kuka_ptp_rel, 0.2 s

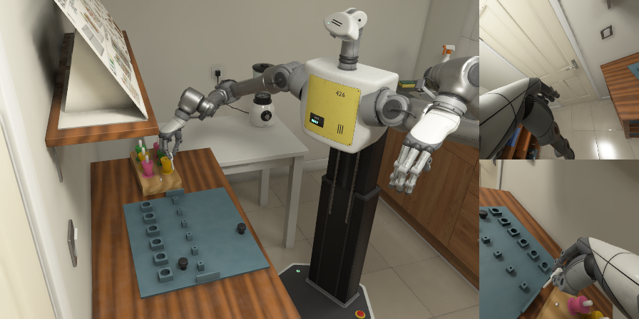R joints -3 66 -3 131 41 -75 47, 506 -453 1086, 1 1 -100, 99 -13 0, 0, tips 18 45 132, 27 65 136, 6 55 132, -11 46 60. L joints 29 93 12 117 91 -93 36, 510 483 1426, 0 0 -100, -100 0 0, 104, tips 9 10 133, 25 -112 135, 7 -113 135, -11 -113 131. Torso joints 880. Base. Camera 1328 794 1901, -60 -63 -49, -73 68 2

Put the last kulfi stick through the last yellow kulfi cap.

R: PTP_REL {A1 -7.04, A2 1.10, A3 7.25, A4 -1.36, A5 1.61, A6 2.04, A7 -0.82}
R: SET_thumb({thumb_x -0.9, thumb_y -1.3, thumb_z 0.8})
L: PTP_REL {A1 0.04, A2 0.01, A3 -0.06, A4 0.00, A5 0.00, A6 0.01, A7 0.01}
